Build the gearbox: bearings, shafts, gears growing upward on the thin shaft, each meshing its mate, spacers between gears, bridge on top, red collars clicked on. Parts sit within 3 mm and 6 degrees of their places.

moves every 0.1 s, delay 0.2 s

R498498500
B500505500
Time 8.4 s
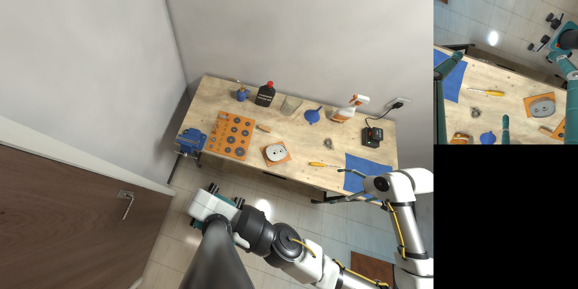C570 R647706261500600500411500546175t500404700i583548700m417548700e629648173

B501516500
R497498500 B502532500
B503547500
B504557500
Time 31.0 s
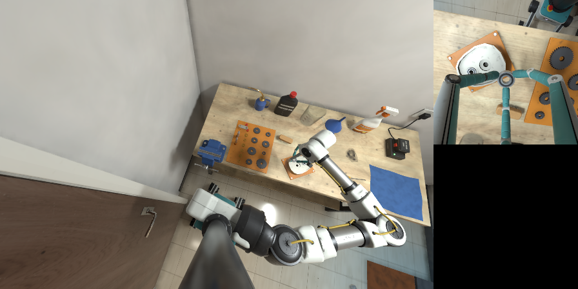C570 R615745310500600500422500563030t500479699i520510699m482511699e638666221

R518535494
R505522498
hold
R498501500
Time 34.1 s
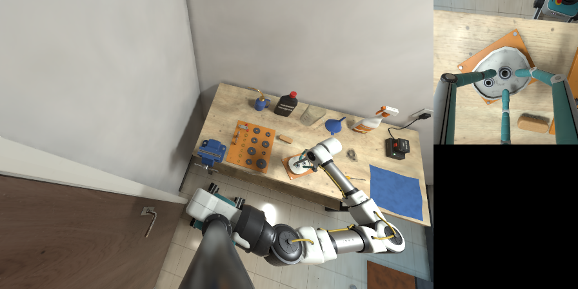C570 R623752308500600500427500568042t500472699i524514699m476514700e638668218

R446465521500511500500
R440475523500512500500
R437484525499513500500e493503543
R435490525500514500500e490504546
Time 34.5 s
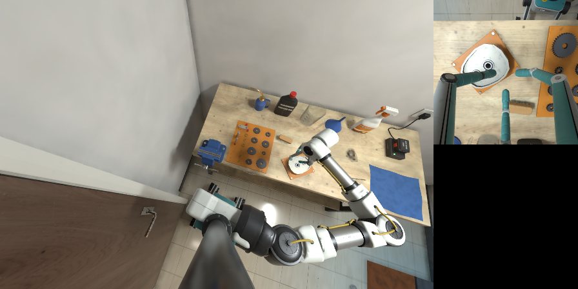C570 R608740314500600501435500576043t500472699i524514699m476514700e637667228

R434495526500514500500e487504549
R434498525500515500500
R434499525500515500500
R435498525500515501500
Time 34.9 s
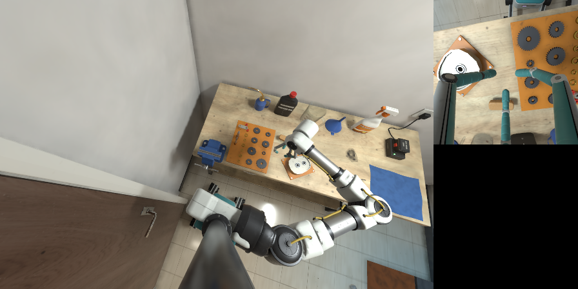C570 R586738323501600500449500586043t500472699i524514699m476514700e633668245

R434499525500515501500
R435499525500514500500
R434499525500514500500
R434499525501513500500e464505548
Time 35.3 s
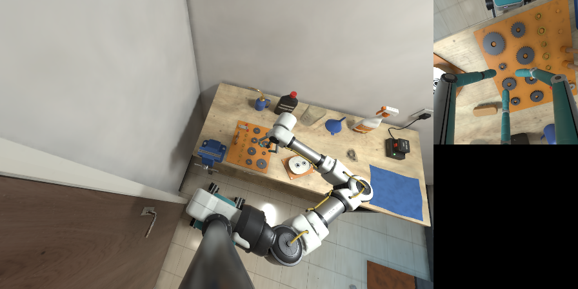C570 R564738331500600499464501593043t500472699i524514699m476514700e624672263

R434499525501513500500e461505546
R435499525501512500500e459503544
R436500524500511500500e457504541
R445503521500509500500
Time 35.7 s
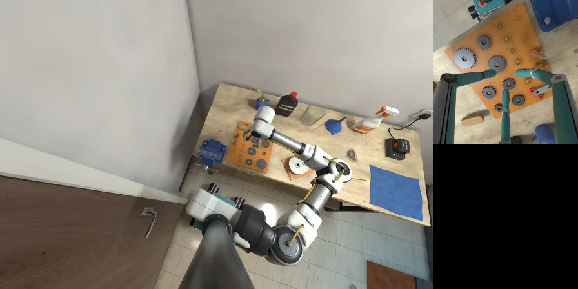C570 R543738340501600500479500598043t500472699i524514699m476514700e610673280

R457507516501506500500
R473509509501503501500
R487506504
hold
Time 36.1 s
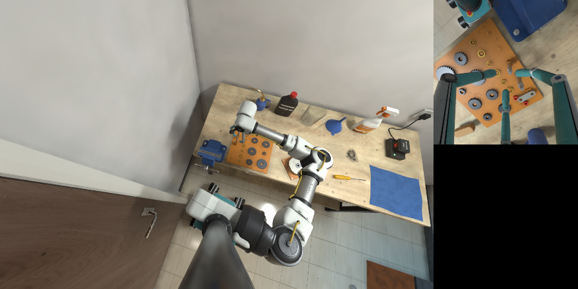C571 R528740346501600500488501599043t500472699i524514699m476514700e599675289

hold
hold
hold
R499511499t500502500i498498500m502499500
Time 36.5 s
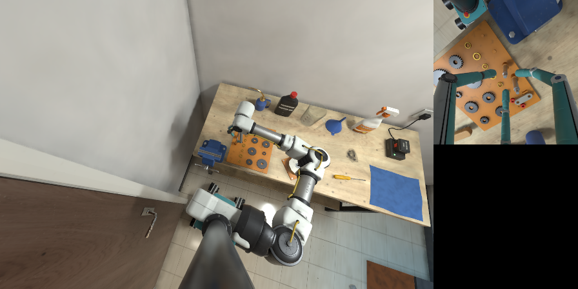C570 R527741346500600500488500599043t500472699i524514699m476514700e598676289

R500523499t500505500i496497500m504497500
R501531499
R500530500t500505500i496498500m504498500
R499525500t500505500i496498500m504498500
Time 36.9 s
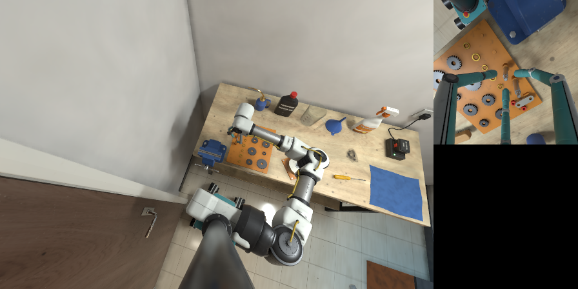C570 R527747346500600500488500599034t500477699i521512699m479512699e598679288

R498520500t500505500i496498500m504498500
R499512500t500505500i496498500m504498500
Rt500505500i496498500m504498500
Rt500505500i496498500m504498500
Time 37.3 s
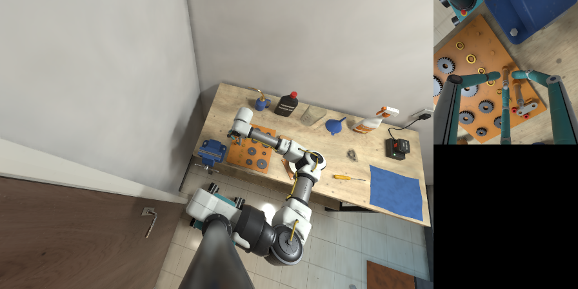C570 R527754346500600500488500599023t500483699i516509699m484509699e598683287

Rt500505500i496498500m504498500
Rt500505500i496498500m504497500
R498498500t500505500i496498500m504497500
R498492500t500505500i496497500m504497500
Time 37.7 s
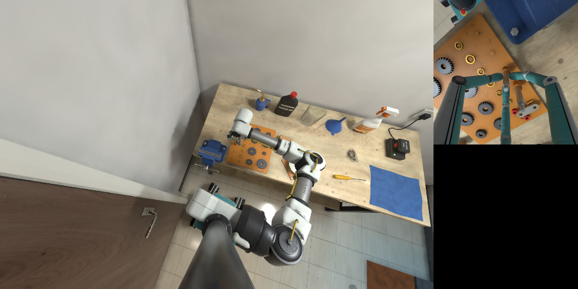C570 R527755346500600500488500599012t500489699i511507699m489507699e598683287

R498485500t500499500i500499500m505498500
R498474500t500506498i492495497m508496497
R501467499t500512495i484492493m515492493
R512463495500501499500t500518493i477488489m520489490e513480497
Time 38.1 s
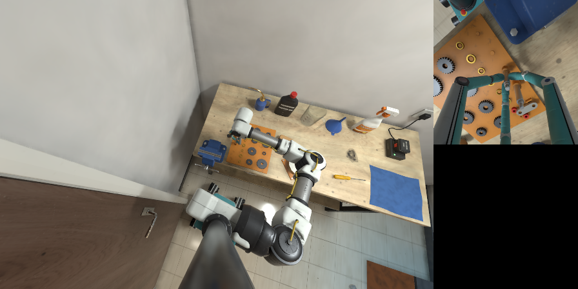C570 R527751346500600500488500599009t500490700i511506700m491505700e598681288

R526466490t500516493e524479488
R543475484500503500500t500514494
R555487480500504500500m520491491
R562495478499505500500t500513495
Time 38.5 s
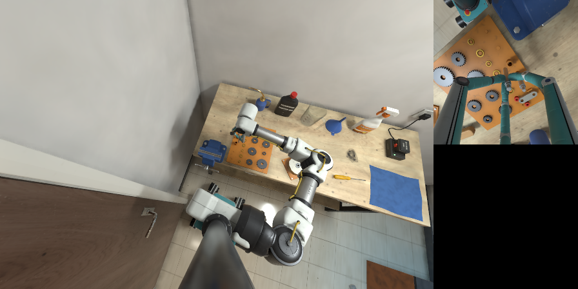C571 R535740344500600500489500599005t500494698i510506700m492503699e605675284

R563499478499505500500
R563499478499506500500
R562499478500506500500m521492490
R563498478500506499500e533491452
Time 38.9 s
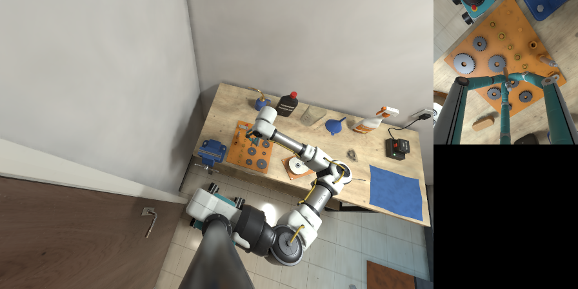C570 R556739337500600500495500600005t500494698i510507700m492503699e618674270

R563499478500506499500
R563499478499507499500m521493491
R563499478499507499500
R563498477499507499500
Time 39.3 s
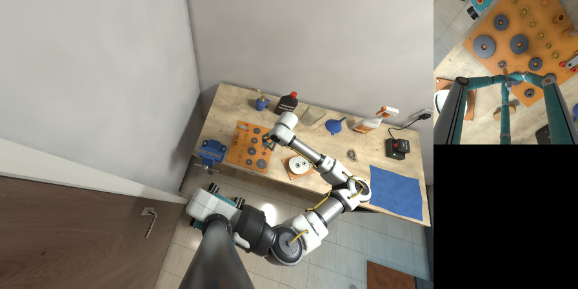C570 R578739330500600500503500600005t500494698i510506700m492504699e629672254

R563498478500507499500
R563498478500507500500t500512496m522494491
R563499478500507500500
R563499478500506499500e510491459
